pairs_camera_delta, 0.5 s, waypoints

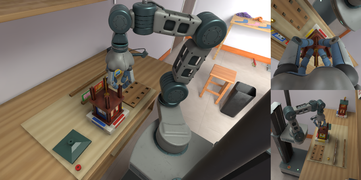R -68 -32 626, -8 73 68, -55 54 -64, 30, tips 0 -25 158, 25 0 158, 0 24 158, -25 0 157. Base. Camera 655, 8 -72 -68

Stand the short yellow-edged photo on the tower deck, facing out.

position x=+1 y=-8 z=-8 rotation rx=+0.1 ry=+0.6 rz=+0.2 grip=-7 thumb thumb_x=+0 thumb_y=+7 thumb_z=+0 index index_x=+5 index_y=+0 index_z=-1 middle middle_x=+0 middle_y=-5 middle_z=+0 ring ring_x=-5 ring_y=+0 ring_z=-1 | base forward=+0 left=+0 turn_left=+0.0
